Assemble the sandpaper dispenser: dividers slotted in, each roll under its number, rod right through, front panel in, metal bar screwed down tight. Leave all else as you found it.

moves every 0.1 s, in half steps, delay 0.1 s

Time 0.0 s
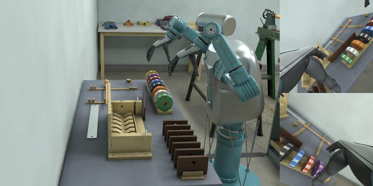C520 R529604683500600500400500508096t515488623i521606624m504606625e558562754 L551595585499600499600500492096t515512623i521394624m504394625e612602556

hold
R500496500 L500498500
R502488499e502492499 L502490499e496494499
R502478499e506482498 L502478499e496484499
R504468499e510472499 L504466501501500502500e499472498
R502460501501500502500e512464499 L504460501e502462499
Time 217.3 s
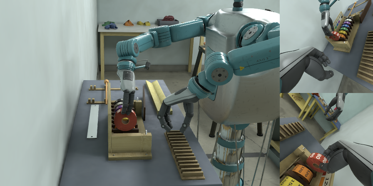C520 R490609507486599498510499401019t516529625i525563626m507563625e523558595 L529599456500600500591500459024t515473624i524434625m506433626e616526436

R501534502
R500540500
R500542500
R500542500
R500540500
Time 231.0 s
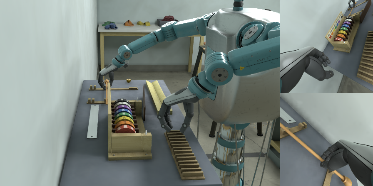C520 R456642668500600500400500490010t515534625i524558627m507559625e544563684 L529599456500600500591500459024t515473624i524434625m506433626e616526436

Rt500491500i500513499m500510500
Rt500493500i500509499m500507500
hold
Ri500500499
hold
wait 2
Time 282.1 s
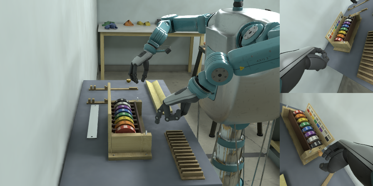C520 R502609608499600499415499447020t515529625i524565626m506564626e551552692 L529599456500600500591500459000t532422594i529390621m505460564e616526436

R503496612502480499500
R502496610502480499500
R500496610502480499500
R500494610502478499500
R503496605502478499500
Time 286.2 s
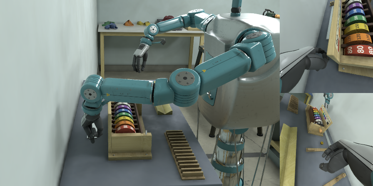C520 R503612660500600500437500422020t515529625i524565626m506564626e581547703 L468633496537592484567462436000t532422594i529390621m505460564e534576480

L485512592
L484512590
L486512587
L487510572
L490506553
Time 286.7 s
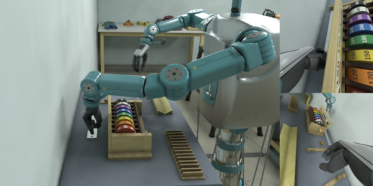C520 R503612660500600500437500422020t515529625i524565626m506564626e581547703 L464637520537592484567462436000t532422594i529390621m505460564e529576496

L496504528
L499502511
hold
hold
L499510498
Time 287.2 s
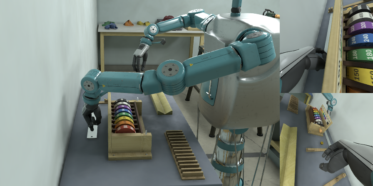C520 R503612659500600500437500422020t515529625i524565626m506564626e581547703 L463638525536592484567462436000t532422594i529390621m505460564e528575500

L499520498
L500524500
L500520500
L500512500
L501512498498500501500i499500501
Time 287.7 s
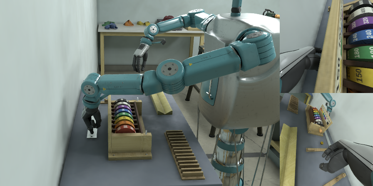C520 R503612660500600500437500422020t515529625i524565626m506564626e581547703 L462641525535592485568464436000t532422594i530390621m505460564e528575503

hold
L505510496
hold
Li499499500
hold
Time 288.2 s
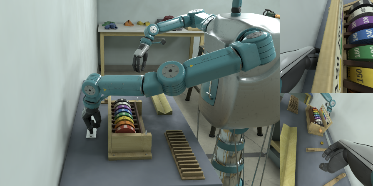C520 R503612660500600500437500422020t515529625i524565626m506564626e581547703 L462641525534593486568465436000t532422594i530389621m505460564e529576501

L507510488i498499499
L510510468
L514510448
L517510435i498504501e512506449
L517510429i498505502e512504449
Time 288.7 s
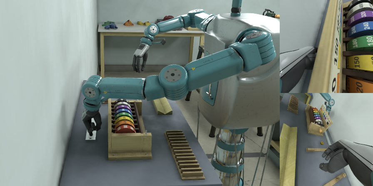C520 R503612660500600500437500422020t515529625i524565626m506564626e581547703 L464641517534593486568465436000t532422594i529386619m505460564e531578492

L516508427
L519510428i498505502
L519510428497498497500i498505502
L521512427498492499500i498505502
L521512427499488502500i498505502
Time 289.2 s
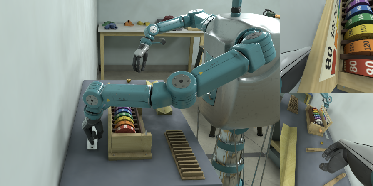C520 R503612660500600500437500422020t515529625i524565626m506564626e581547703 L467641499533593487570466437000t532422594i529390621m505460564e536580479

L522514431497484505500
L522516440500480506500
L522516448500478506500i499502501
L521516450500478506500i499501501
L521516450500480506500
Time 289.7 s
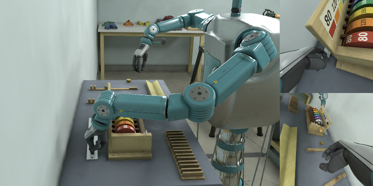C520 R503612660500600500437500422020t515529625i524565626m506564626e581547703 L472643485526596495583475450000t532422594i528391622m505460564e548585464

L521516450500480506500
L520514453500478506500i499502500
L520514453500478506500e540500464
L518514455500478506500
L518514460498478507500i500503501
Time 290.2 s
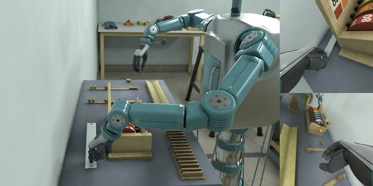C520 R503612660500600500437500422020t515529625i524565626m506564626e581547703 L475644473517599501593485466000t532422594i528390621m505460564e560586454

L516512462497478505500
L516512462497478505500
L514512463497478505500
L515512465495478505500
L513512467495478504500
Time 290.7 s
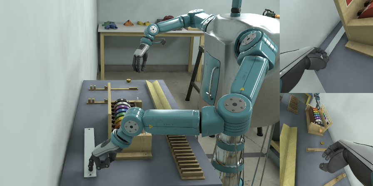C520 R503612660500600500437500422020t515529625i524565626m506564626e581547703 L478646464508600503599493485000t532422594i529390621m505460564e569586448

L513512467495478504500
L513512465495476505500i499504502
L513512467497476505500
R500500500 L514510469497480503500
L512510476496484501500i498504502
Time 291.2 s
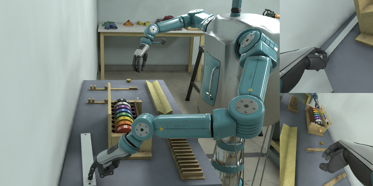C520 R503612660500600500437500422020t515529625i524565626m506564626e581547703 L481647455500600501600500505000t532422594i529390621m505460564e575585445

L508500483498488501500
L506484492
L489470505i499502501
L460464522i501499499
L441470534i501497498
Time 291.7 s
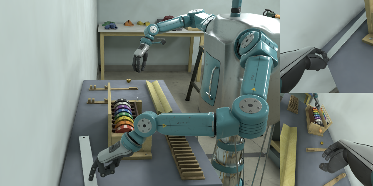C520 R503612660500600500437500422020t515529625i524565626m506564626e581547703 L478642455499600500599501510000t532422594i527393623m505460564e574585445

L434478538
L441484534i501498499
L457490525
L477494513
L491498505
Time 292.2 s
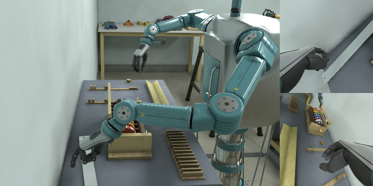C520 R503612660500600500437500422020t515529625i524565626m506564626e581547703 L465638462500600500599500510000t532422594i529390621m505460564e561586453

hold
hold
R502484499500502500500 L514498506
R505468496500506500500 L530496516
R512458490500516500500 L548494530e537494475
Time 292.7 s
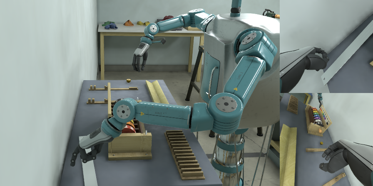C520 R503609659500600500436500423020t515529625i524565626m506564626e582546703 L468637464500600500599500510000t532422594i529390621m505460564e563586452

R519458486500524500500 L558496542
R520462484500526500500 L546514551
R518470484500526500500 L522530554
R513480488499520498500 L500534544
R509486493499512498500 L491526526
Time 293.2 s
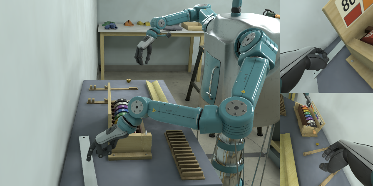C520 R508600656500600500421500439020t515529625i524565626m506564626e589539703 L476641476499600500599501511000t532422594i529390621m505460564e568589451

R505492496500506500500 L493514512
hold
hold
hold
L500510500
L502520499
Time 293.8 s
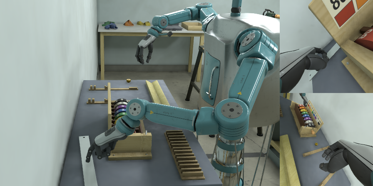C520 R508599655500600500419500441020t515529625i524565626m506564626e590538702 L475643478500600500599500510000t532422594i529390621m505460564e567591452

L502524499
L500522500
hold
L502508499
hold
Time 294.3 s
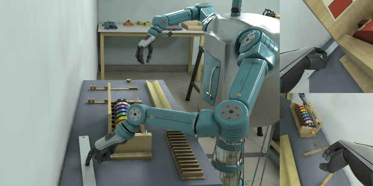C520 R508599655500600500419500441020t515529625i524565626m506564626e590538702 L475647478499600500599501510000t532422594i529388620m505460564e568592453

hold
L501506483499500496500i499503501
L503506468i499504502
L505506453
L507506446
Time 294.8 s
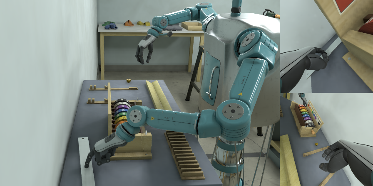C520 R508599655500600500419500441020t515529625i524565626m506564626e590538702 L476647472499600500599501510000t532422594i529388621m505460564e569591451

L508506440i499505502
L508508440
L508508440
L509508443
L509508452i499505502
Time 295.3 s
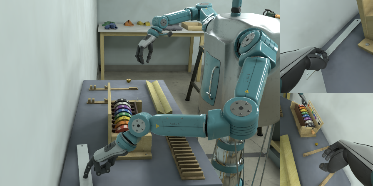C520 R508599655500600500419500441020t515529625i524565626m506564626e590538702 L477647458498600500599502510000t532422594i529389621m505460564e572587447

L507504465
L505492480
L498476494i499504501
L475466513
L450464529i500498499
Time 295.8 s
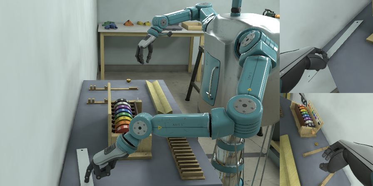C520 R508599655500600500419500441020t515529625i524565626m506564626e590538702 L476643454500600500599500510000t532422594i528394623m505460564e571585447

L436474537i501496499
L435482535
L449488527
L466492518
L484496509
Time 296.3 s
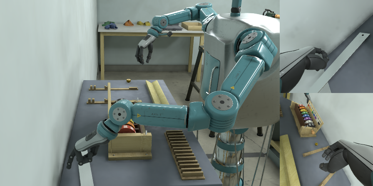C520 R508599655500600500419500441020t515529625i524565626m506564626e590538702 L462638462501600500599499510000t532422594i529390622m505460564e558586456

L495498504
hold
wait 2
Lt500502503i499500500
Lt499515516i496501501m500500502
Lt494544530i491502501m500499505
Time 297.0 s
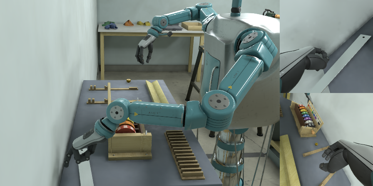C520 R508599655500600500419500441020t515529625i524565626m506564626e590538702 L461638462500600500599500510000t532425599i528390622m505460564e557586456

Lt489571528i491504502m501498507
Lt486573514i492503501m501499506
Lt487552501i494502501m500497506
Lt492527496m500498504
hold
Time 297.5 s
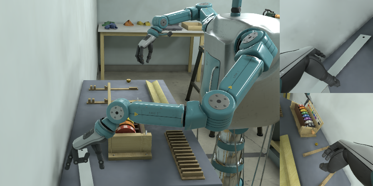C520 R508599655500600500419500441020t515529625i524565626m506564626e590538702 L461638462500600500599500510068t516508624i516394623m506457574e557586456

hold
hold
hold
L500516500t500495501i500511502
L500532500t500490501i500516501e499506504
L499538502500496500500t500488501i500516498
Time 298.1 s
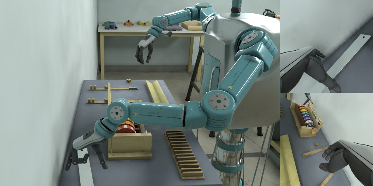C520 R508599655500600500419500441020t515529625i524565626m506564626e590538702 L461640462500600500599500510066t515509624i515400625m506457574e557586457

L499532502502490501500t500489499i500512491
L498522507502482501500t499490494i500511484
L498510509502476501500t500488487i500504493
L495504512504474501500t500489485i500503493
L497502511504474501500t501494495i500502498
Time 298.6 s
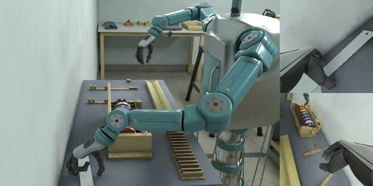C520 R508599655500600500419500441020t515529625i524565626m506564626e590538702 L461646464499600502597500524037t515489616i515419613m506457574e556589459

L498500509504478501500t500497502i501507494m500500498
L498500507502484501500t500500497i500500497m500499500
Lt500498497i500500501m500500499
Lt500500495i500497501m500500501
Lt500500497i500499500
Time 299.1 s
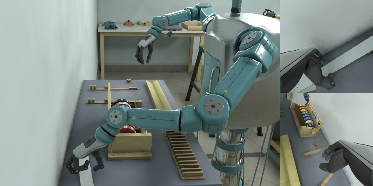C520 R508599655500600500419500441020t515529625i524565626m506564626e590538702 L460646466498600504592500538031t516484610i516422610m506456574e556591461

Lt500501498
hold
L500506500
L500516500
L500524500
L499522502
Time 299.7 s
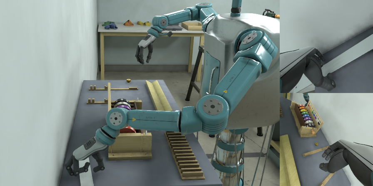C520 R508599655500600500419500441020t515529625i524565626m506564626e590538702 L460649465498600504592500538032t516485608i516421608m506456574e555592462

L501516502
L500508500
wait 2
Lt500497499i500503499
Lt501495499i501505499
hold
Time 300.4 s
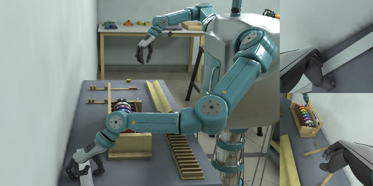C520 R508599655500600500419500441020t515529625i524565626m506564626e590538702 L460651466498600504592500538030t516484607i516423608m506456574e555592463

Lt501494500i501505500
Li500505500
Li500505500
Lt500502500i499500500
Lt500500499i500502499m500500499
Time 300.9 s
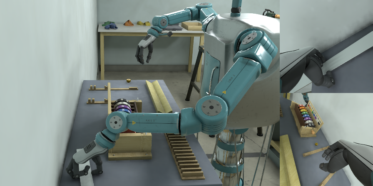C520 R508599655500600500419500441020t515529625i524565626m506564626e590538702 L460651466498600504592500538023t517480606i517429607m506456574e555592463

Lt500499499m500500497
Lt500497499i501503499
Lt500497500i500504500m500500497
Lt500497500m500500497
Lt500496499i501505499m500500497
Lt500495499i501506499m500500497
Lm499501498
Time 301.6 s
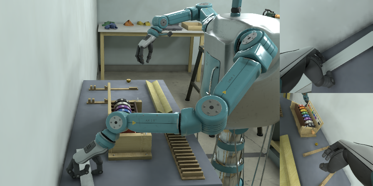C520 R508599655500600500419500441020t515529625i524565626m506564626e590538702 L460651466498600504592500538022t517479607i517429608m506456568e555592463

Lm499502498
Li501506498
Lm500502498
hold
Lm500501498
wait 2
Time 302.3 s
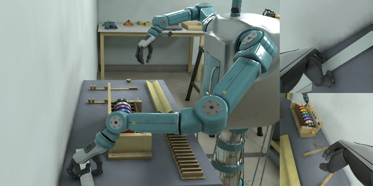C520 R508599655500600500419500441020t515529625i524565626m506564626e590538702 L460651466498600504592500538020t517479607i517429608m505459564e555592463

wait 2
L500494500
L500488500
L498480501
L498476501
L500476500
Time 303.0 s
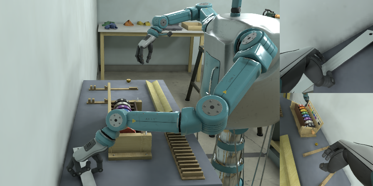C520 R508599655500600500419500441020t515529625i524565626m506564626e590538702 L460648466498600504592500538020t517479607i517430608m505459564e555591462

L500478500
L498478501
L500480500
L500488500
hold
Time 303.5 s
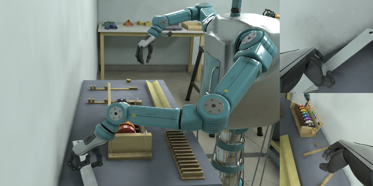C520 R508599655500600500419500441020t515529625i524565626m506564626e590538702 L460643466498600504592500538020t517479607i517430608m505459564e556590460

hold
hold
L500478500
L500456500
L500438500
L501428502e495470483
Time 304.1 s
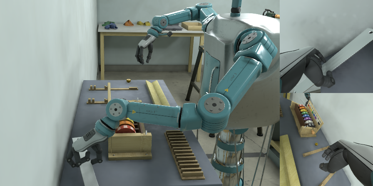C520 R508599655500600500419500441020t515529625i524565626m506564626e590538702 L460638466498600504592500538020t517479607i517430608m505459564e556588459

L500422500e493466481
L500422500
L500424500
L498422501
L500422500
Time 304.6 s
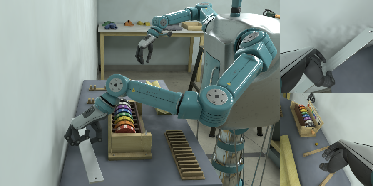C520 R508599655500600500419500441020t515529625i524565626m506564626e590538702 L460617466498600504592500538020t517479607i517430608m505459564e554580455

L501422502
L505426509
L510434520500502500500
L522460540500504500500
L533484557499504498500
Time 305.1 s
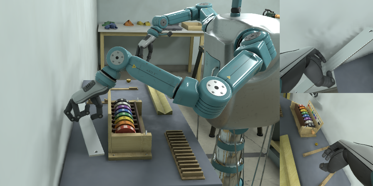C520 R508599655500600500419500441020t515529625i524565626m506564626e590538702 L461599469498600504593501537020t517479607i517430608m505459564e552575454

L538498566499504498500
L538498568499506498500
L538500568499506498500e501506502
L538498566499506498500e497504505
L536498567e495506510
